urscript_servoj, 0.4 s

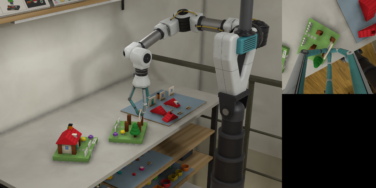R joints 95 -3 -109 85 -85 71 55, 401 185 103, 1 0 -100, -85 -53 -1, 2, tips 0 -10 199, 5 4 199, -3 4 198. Torso joints 401. Base. Camera -922 1676 1001, 62 -69 -37, -75 -66 0
servoj([1.6596, -0.0489, -1.9061, 1.4881, -1.4790, 1.2411, 0.9552])
rq_move(253)
set_thumb([0.000, -0.010, 0.199])
set_index([0.005, 0.004, 0.199])
set_middle([-0.003, 0.004, 0.198])
set_torso([0.401])
set_base([0.000, 0.000, 0.0000])

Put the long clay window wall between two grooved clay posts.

servoj([1.6415, -0.0532, -1.9194, 1.4779, -1.4932, 1.2266, 0.9542])
rq_move(246)
set_thumb([0.000, 0.002, 0.195])
set_index([-0.009, -0.006, 0.192])
set_middle([0.012, -0.007, 0.191])
set_base([0.000, 0.000, -0.0001])
